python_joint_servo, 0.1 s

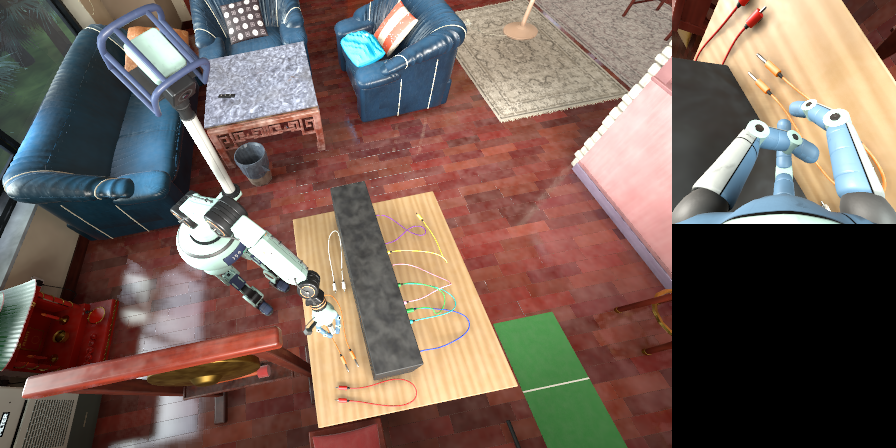R joints 1 46 82 -44 22 -116, 701 -82 79, 48 -27 -83, -74 38 -56, 24, tips 0 28 103, 13 8 146, -14 8 146. Torso joints 304. Base. Camera 916 -204 1254, -34 39 -86, 84 53 -9
arm.servo_j([0.023, 0.797, 1.428, -0.770, 0.386, -2.023])
arm.gripper.move(0.024)
arm.move_thumb(0.000, 0.028, 0.103)
arm.move_index(0.013, 0.008, 0.146)
arm.move_middle(-0.014, 0.008, 0.146)
torso.move(0.304)
base.move(0.000, 0.000, 0.000)

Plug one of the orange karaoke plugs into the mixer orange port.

arm.servo_j([0.054, 0.886, 1.318, -0.799, 0.375, -1.998])
arm.move_index(0.013, 0.008, 0.147)
arm.move_middle(-0.014, 0.009, 0.147)
